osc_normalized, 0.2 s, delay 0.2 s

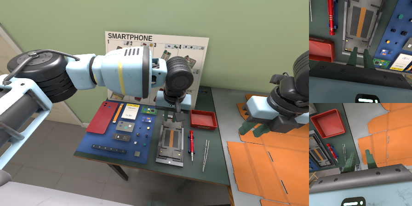R 436 -243 118, 0 0 -100, -1 -100 0, 30. L 497 -8 45, 1 0 -100, 3 100 0, 19. Base. Head 9 49. Camera 222 11 442, 65 10 -75, 15 -99 0

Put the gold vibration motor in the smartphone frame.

[0.000, 0.000, 0.000, 0.000, 0.000, 0.000, 0.46, -0.090, 0.175, -0.003, 0.000, 0.000, 0.000, 0.65, 0.000, 0.000, 0.000, 0.000, 0.000]
